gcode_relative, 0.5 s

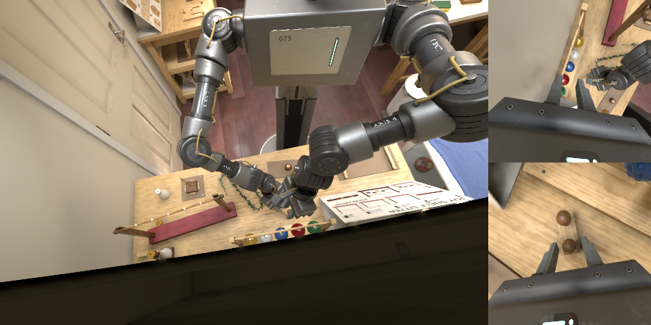R 483 -59 47, 23 35 -91, 82 -57 -1, 44. L 569 -36 384, 28 -24 -93, -91 -37 -18, 26. Base. Camera 700 -60 1104, -36 -16 -92, -9 99 -14

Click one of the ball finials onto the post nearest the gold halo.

T1 G91 G1 X0.3 Y0.1 Z-0.4 A0.0 B0.0 C0.0 S5.4
